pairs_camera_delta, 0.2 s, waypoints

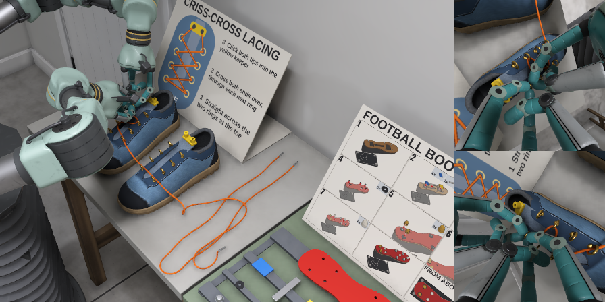R -246 -111 1389, 39 8 92, -51 85 14, 7, tips 0 24 113, 6 0 145, -4 0 144. L -235 -127 1396, -14 90 41, -62 25 -75, 14, tips 0 -28 102, 7 -3 145, -8 -4 146. Base. Camera 1000, 0 -72 -70

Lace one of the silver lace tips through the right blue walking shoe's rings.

R: position x=+0 y=-1 z=-1 rotation rx=+0.1 ry=+0.1 rz=+0.0 grip=-3 thumb thumb_x=+0 thumb_y=+0 thumb_z=+0 index index_x=-4 index_y=+2 index_z=-2 middle middle_x=+3 middle_y=+2 middle_z=-2 | L: position x=+0 y=+0 z=+0 grip=-14 thumb thumb_x=+0 thumb_y=+0 thumb_z=-1 index index_x=-10 index_y=+5 index_z=-5 middle middle_x=+11 middle_y=+6 middle_z=-6 | base forward=+0 left=+0 turn_left=+0.0
